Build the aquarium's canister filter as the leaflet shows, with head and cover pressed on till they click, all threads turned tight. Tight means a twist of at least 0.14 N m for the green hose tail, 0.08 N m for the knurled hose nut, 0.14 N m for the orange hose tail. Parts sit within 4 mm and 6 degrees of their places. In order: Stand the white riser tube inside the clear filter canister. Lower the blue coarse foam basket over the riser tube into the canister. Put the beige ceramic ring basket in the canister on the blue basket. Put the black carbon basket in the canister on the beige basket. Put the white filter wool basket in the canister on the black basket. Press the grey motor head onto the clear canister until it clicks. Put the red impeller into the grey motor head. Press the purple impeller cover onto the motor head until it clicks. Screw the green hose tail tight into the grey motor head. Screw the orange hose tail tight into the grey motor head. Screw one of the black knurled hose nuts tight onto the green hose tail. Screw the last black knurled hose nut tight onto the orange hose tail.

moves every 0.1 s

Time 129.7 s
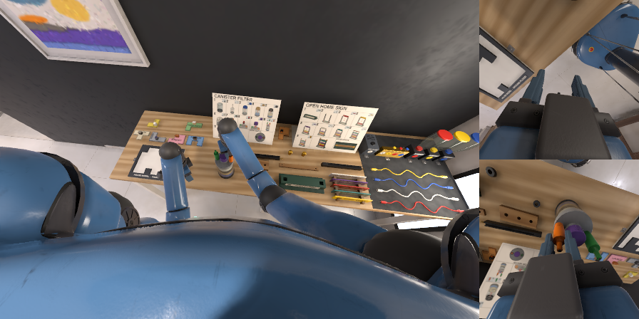C562 R487681351500600500405500468024e529635284 L434688328500600500552500415055e448650252

R500500500
hold
R500500500500500500496
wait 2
R500500500500525500500
R500500500500550500500
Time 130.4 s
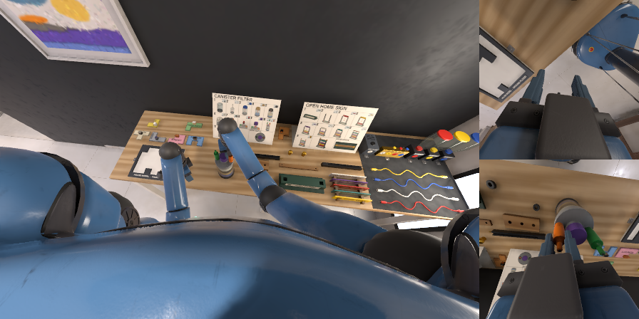C562 R487681351500600500400500494023e529635284 L434688328500600500552500415055e448650252

R500500500500559500500
R500500500500559500500
R500500500500559500500
R500500500500559500500
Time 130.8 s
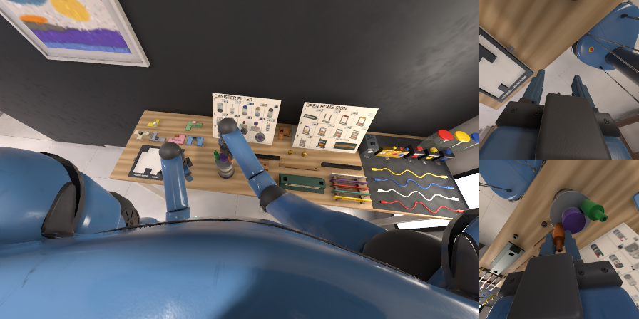C562 R487681351500600500432500574023e529635284 L434688328500600500552500415055e448650252

R500500500500559500500
R500500500500559500500
R500500500500559500500
R500500500500559500500
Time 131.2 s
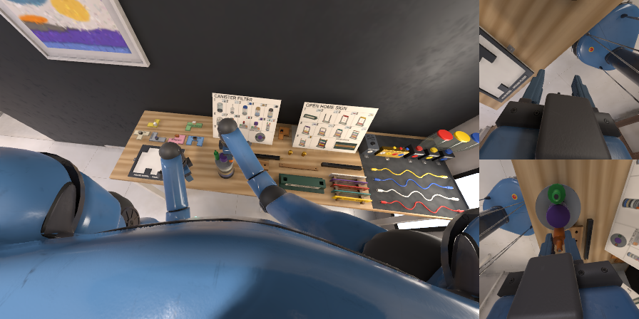C562 R487681351500600500515500599023e529635284 L434688328500600500552500415055e448650252

R500500500500559500500
R500500500500560500500
R500500500500560500500
R500500500500559500500
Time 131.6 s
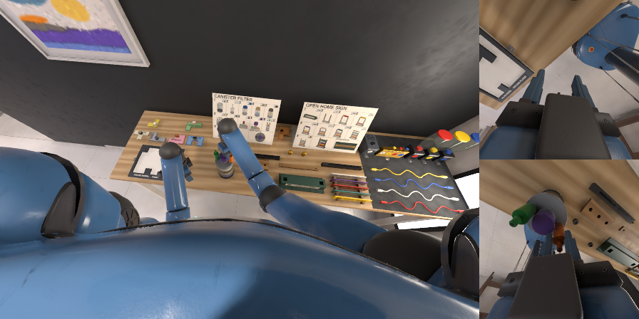C562 R487681352500600500581500559023e529635284 L434688328500600500552500415055e448650252

R500500500500559500500
R500500500500559500500
R500500500500559500500
R500500500500559500500
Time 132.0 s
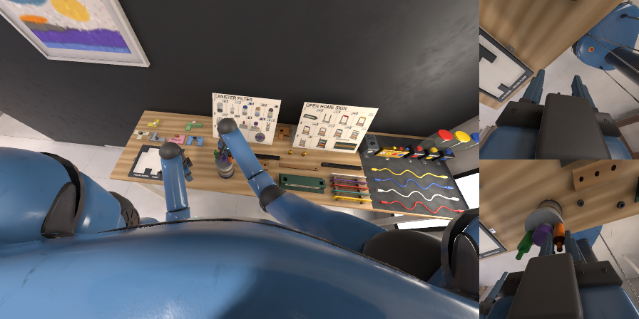C562 R487681352500600500593500463023e529635284 L434688328500600500552500415055e448650252

R500500500500559500500
R500500500500559500500
R500500500500559500500
R500500500500560500500
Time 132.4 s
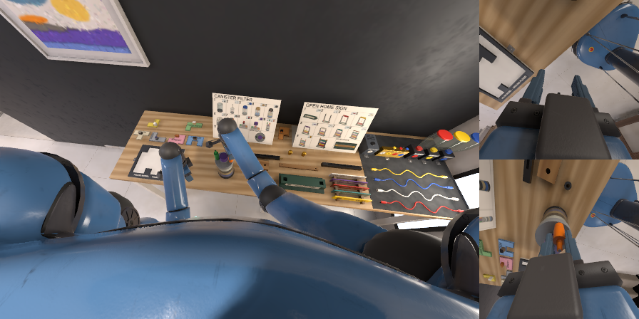C562 R487681352500600500530500404023e529635284 L434688328500600500552500415055e448650252

R500500500500560500500
R500500500500559500500
R500500500500559500500
R500500500500555500510
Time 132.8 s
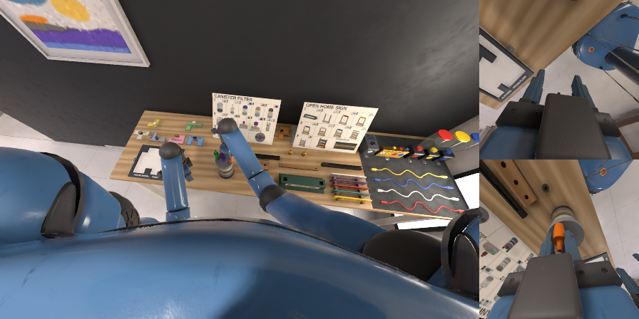C562 R487681351500600500453500412023e529635284 L434688328500600500552500415055e448650252

R500500500500534500508
R500500500500512500500
hold
R500500500500496500500
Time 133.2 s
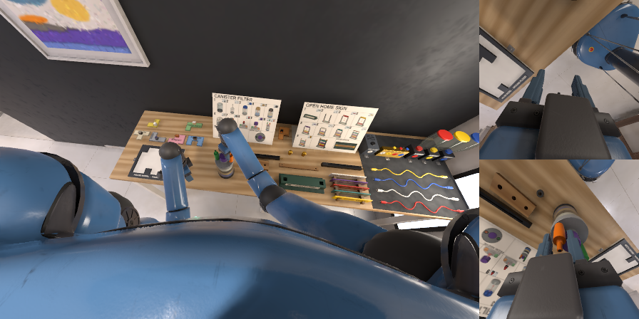C562 R487682351500600500429500430031e529635284 L434688328500600500552500415055e448650252

R500499500500475500500
R500499499500453500500
R500500499500443500500
R500500500500441500500
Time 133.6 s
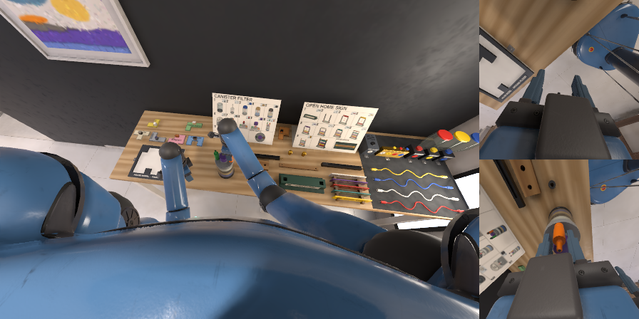C562 R487682351500600500491500400031e529635284 L434688328500600500552500415055e448650252

R500500500500441500500
R500500500500441501500
R500500500500441501500
R500499500500441500500
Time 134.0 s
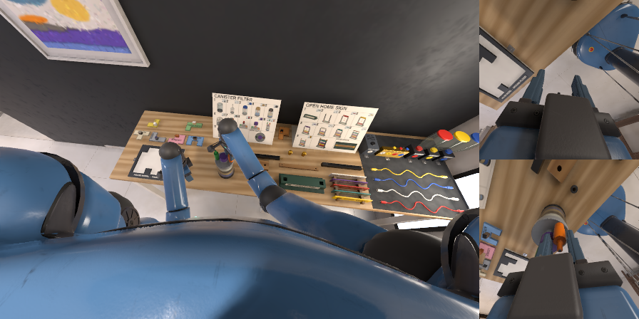C562 R487682351500600500572500430031e529635284 L434688328500600500552500415055e448650252

R500499500500440500500
R500500500500440500500
R500500500500441500500
R500500499500441500500
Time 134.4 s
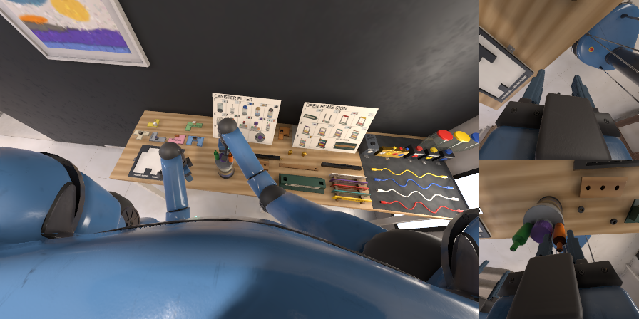C562 R487681352500600500599500513031e529635284 L434688328500600500552500415055e448650252

R500500499500441500500
R500500500500441500500
R500499500500441500500
R500499500501441500500
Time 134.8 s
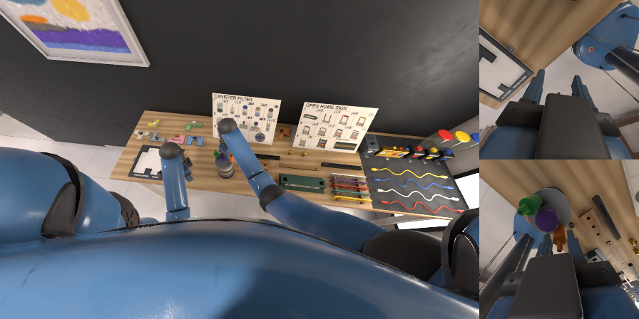C562 R487681351500600500552500586031e529635284 L434688328500600500552500415055e448650252

R500500500501441500500
R501500500500441500500
R501500500500441500500
R500500500500441500500
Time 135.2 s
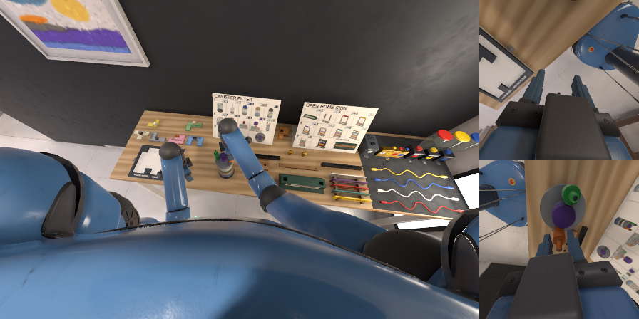C562 R487682352500600500465500594031e529635284 L434688328500600500552500415055e448650252

R500500499500441500500
R500499499500441500500
R500500500500441500500
R500500500500441500500
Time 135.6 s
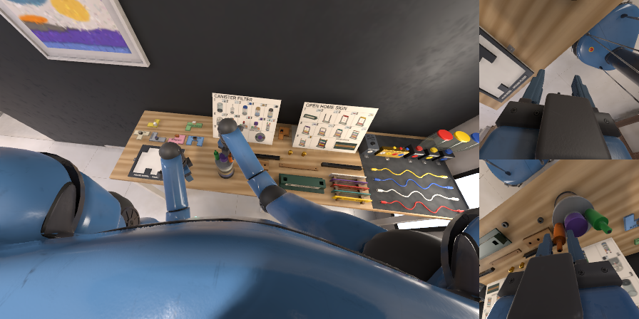C562 R487682351500600500405500532031e529635284 L434688328500600500552500415055e448650252

R500500500500441500500
R500499500500445500489
R500499500500465500500
hold
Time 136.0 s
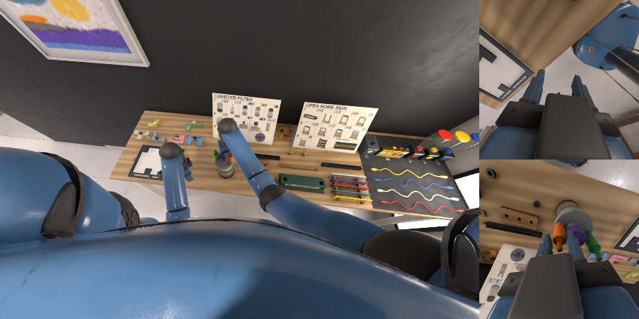C562 R487681351500600500405500468031e529635284 L434688328500600500552500415055e448650252

hold
hold
hold
hold
R500500500500500500496
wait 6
R500501499500525500500
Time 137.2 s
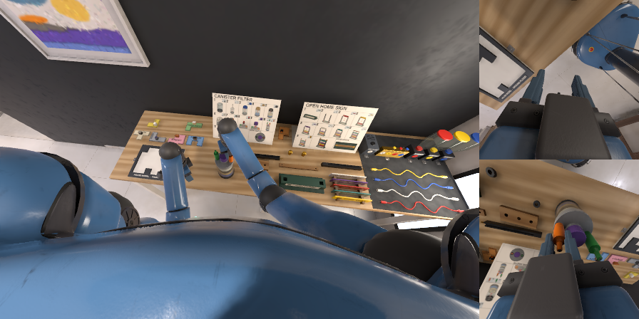C562 R487681351500600500405500468024e529635284 L434688328500600500552500415055e448650252

R500501499500550500500
R500501500500558500500
R500501500500559500500
R500501500500559500500
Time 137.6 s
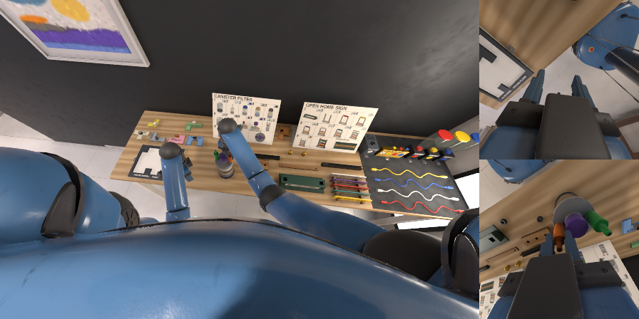C562 R487682352500600500412500547024e529635284 L434688328500600500552500415055e448650252

R500501500500559500500
R500501500500559500500
R500501499500559500500
R500501499500559500500
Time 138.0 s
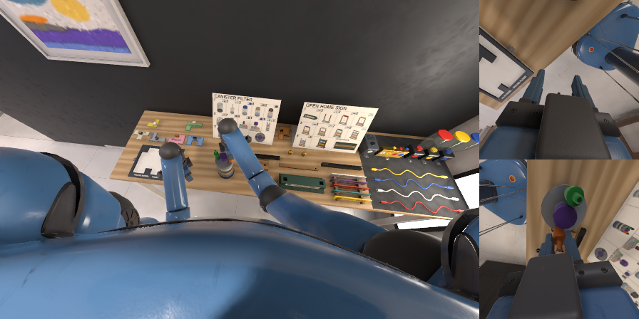C562 R487682351500600500481500598024e529635284 L434688328500600500552500415055e448650252

R500501500500560500500
R500501500500560500500
R500501500500559500500
R500501500500559500500
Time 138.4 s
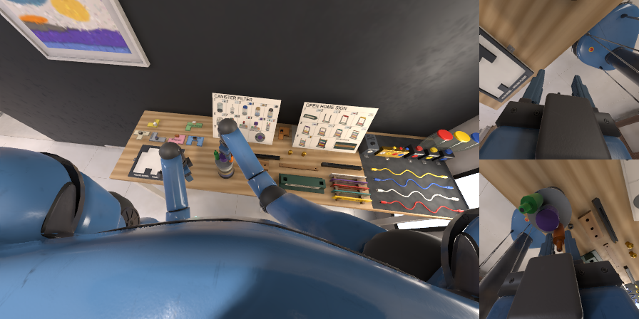C562 R487682352500600500557500582024e529635284 L434688328500600500552500415055e448650252

R500501500499559500500
R500501499499559500500
R500500499500559500500
R500500500500560500500
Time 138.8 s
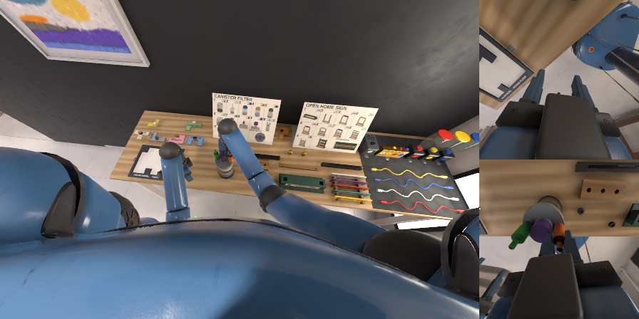C562 R487682351500600500600500496024e529635284 L434688328500600500552500415055e448650252

R500500500500559500500
R500500499500559500500
R500500500500559500500
R500500500500559500500
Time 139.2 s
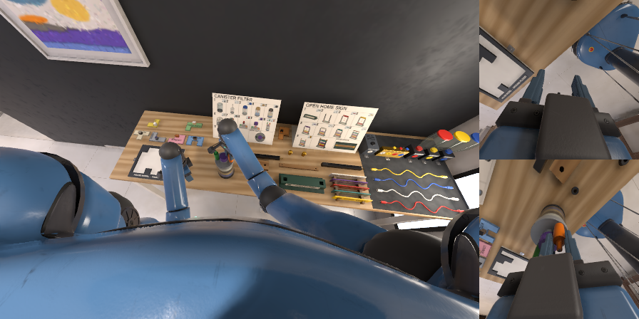C562 R487682351500600500568500427024e529635284 L434688328500600500552500415055e448650252

R500500500500560500500
R500500499500559500500
R500500499500559500500
R500500500500559500500
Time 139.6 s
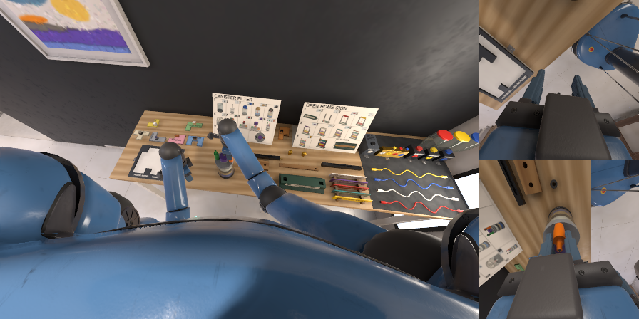C562 R487682351500600500474500403024e529635284 L434688328500600500552500415055e448650252

R500500500500555500510
R500500500500535500508
hold
hold
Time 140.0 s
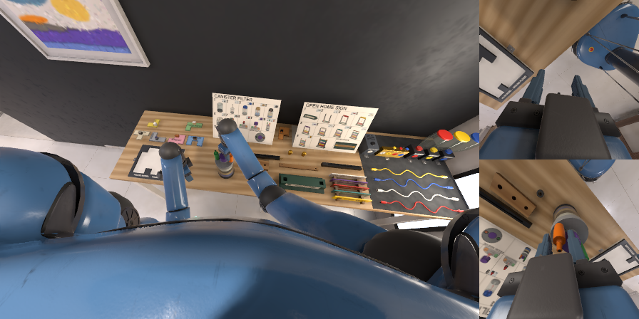C562 R487682351500600500429500430034e529635284 L434688328500600500552500415055e448650252

R500500500500496500500
R500499500500479500500
R500498499500460501500
R500498499500451501500
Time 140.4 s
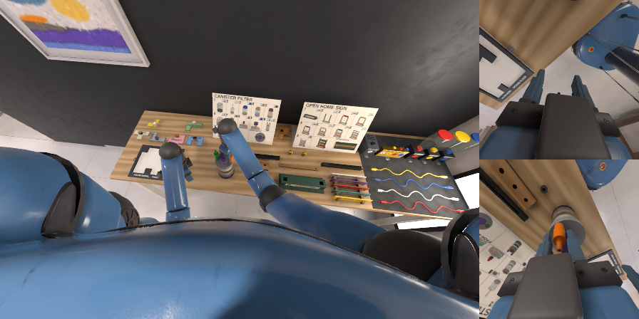C562 R487682351500600500454500411032e529635284 L434688328500600500552500415055e448650252

R501499500500450500500
R501500500500449500500
R500500500500449500500
R500500500500450500500
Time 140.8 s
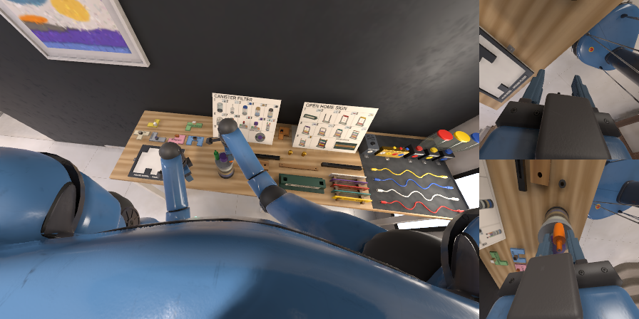C562 R488682351500600500529500404032e529635284 L434688328500600500552500415055e448650252

R500500500500450500500
R500500500500449500500
R500499500500453500488
R500499500500471500500
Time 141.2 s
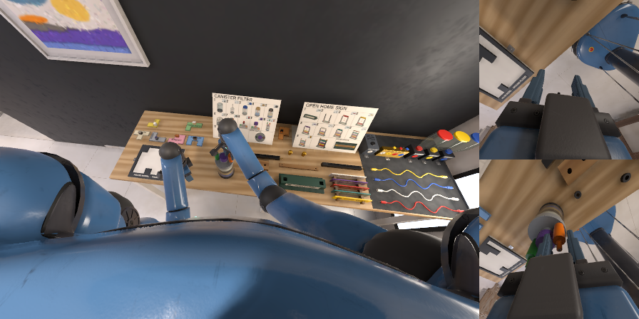C562 R488681351500600500586500449032e529635284 L434688328500600500552500415055e448650252

R500500500500490500500
hold
hold
hold
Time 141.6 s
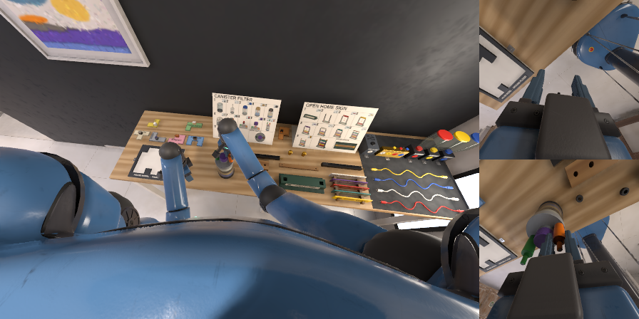C562 R487682351500600500590500457024e529635284 L434688328500600500552500415055e448650252

R500499499500503500500
R500500499500521500495
R500501500500540500500
R500502500500549500500
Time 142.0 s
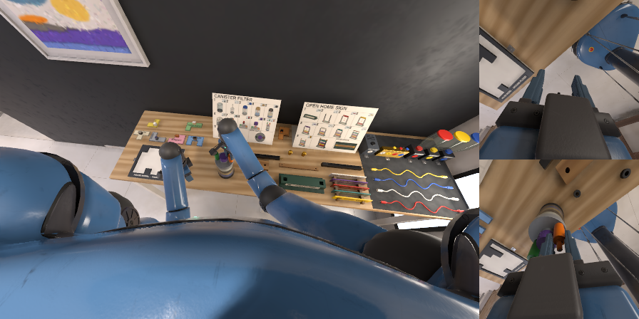C562 R487682351500600500579500438024e529635284 L434688328500600500552500415055e448650252

R500503500501551500500
R500503500500551500500
R500504500500550500500
R500504500500550500500
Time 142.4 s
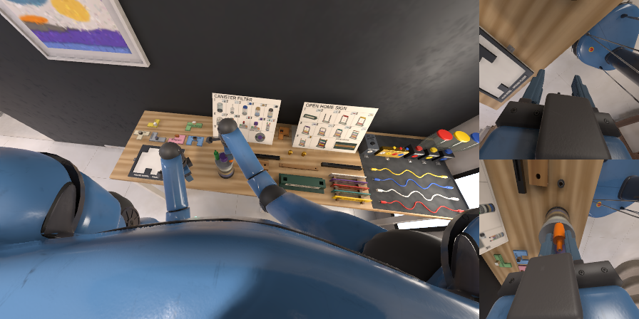C562 R487682352500600500505500400024e529635285 L434688328500600500552500415055e448650252

R500505500500551500500
R500506500500552500500
R500506500500548500500
R501505499500530500500
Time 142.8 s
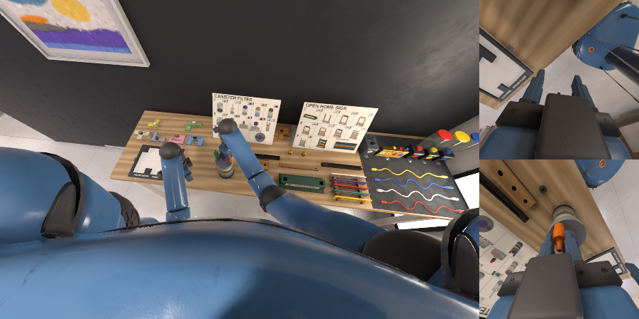C562 R487682352500600500436500423024e529635285 L434688328500600500552500415055e448650252

R501505499
R501504499499503500500
hold
hold
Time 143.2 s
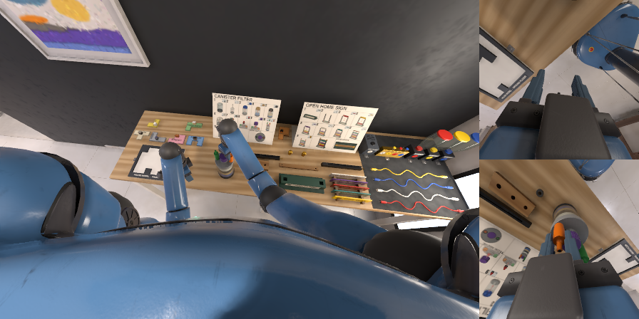C562 R487682352499600500429500430023e529635284 L434688328500600500552500415055e448650252

R501502500
R501500500500500499510
R501499500500500499508
hold
R500499499500500500500
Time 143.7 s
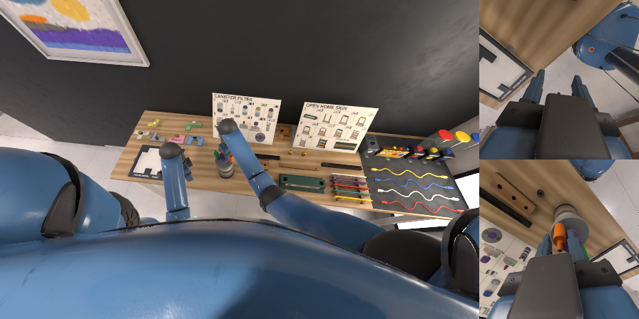C562 R488682351500600500429500430033e529635284 L434688328500600500552500415055e449650252

R500498499
R500489500
R500478500500498500500
R498469501500490500500
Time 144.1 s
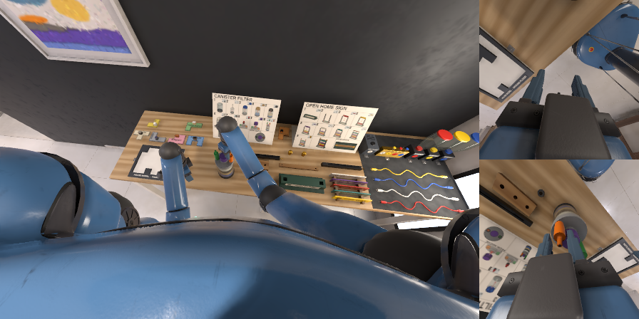C562 R487679351500600500429500430031e528635285 L434688328500600500552500415055e448650252

R494466501500478500500
R484472503500464500500
R475483505500454500500
R470496505500450500500
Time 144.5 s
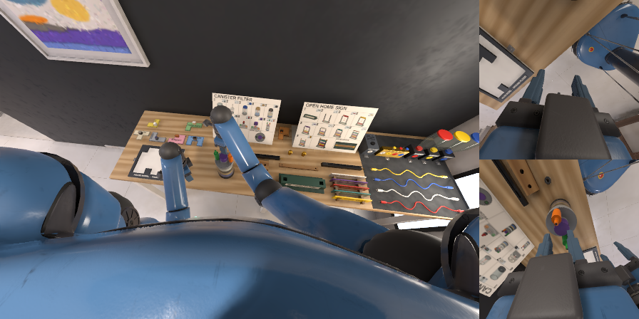C562 R481666353500600500472500404031e523630289 L434688328500600500552500415055e448650252

R470506505500450500500
R474511504500455500500
R480512503500463500500
R489508501500478500500
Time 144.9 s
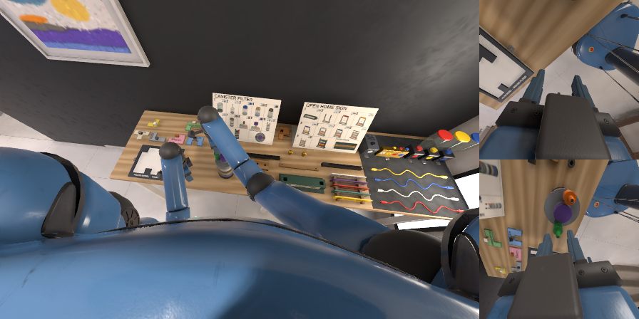C562 R470670354500600500538500408031e517625292 L434688328500600500552500415055e449650252

hold
hold
hold
R501507500
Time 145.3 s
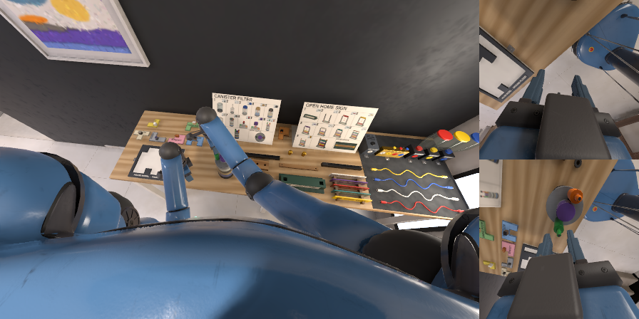C562 R469670355500600500544500410031e516625292 L434688328500600500552500415055e448650252

R500514500
R500520500
R500521500
R501519500
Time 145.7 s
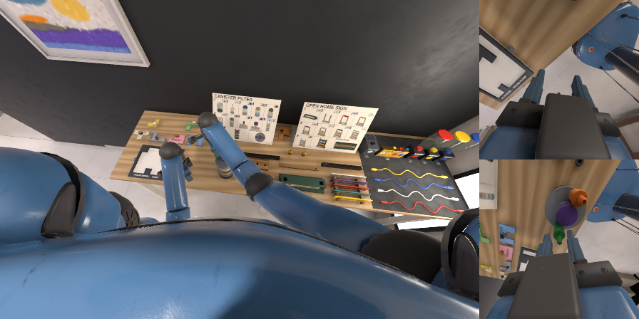C562 R469678355500600500544500410031e517625291 L434688328500600500552500415055e448650252

R500513500500500501488
R500506500
R500502500
hold
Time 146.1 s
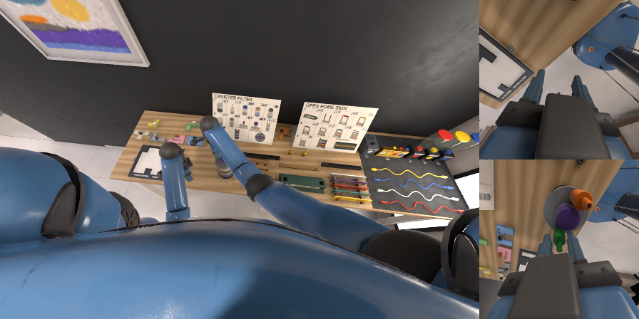C562 R469682355499600500544500410031e517626291 L434688328500600500552500415055e448650252

hold
hold
hold
R500502499500500500495
R500504499500503500500
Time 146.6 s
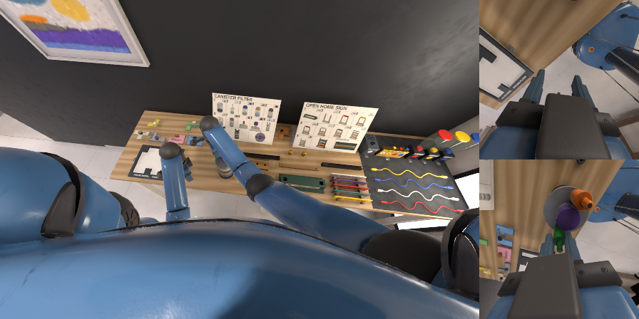C562 R469682355499600500544500410023e517626291 L434688328500600500552500415055e448650252

R500504499500521500500
R500505499500541500500
R501505500500550499500
R501505500499552499500
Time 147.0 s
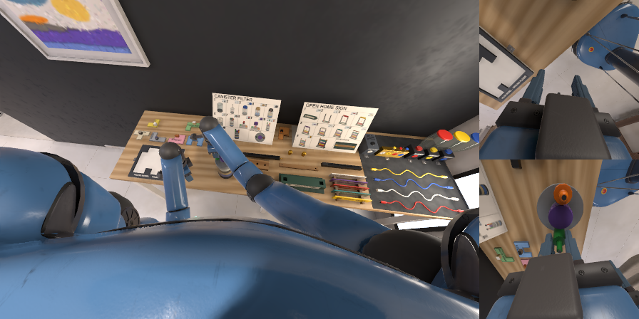C562 R469682355500600500497500400024e517626291 L434688328500600500552500415055e448650252

R501504500500553500500
R501504500500549500500
R501504499500531500500
R500504499500512500500
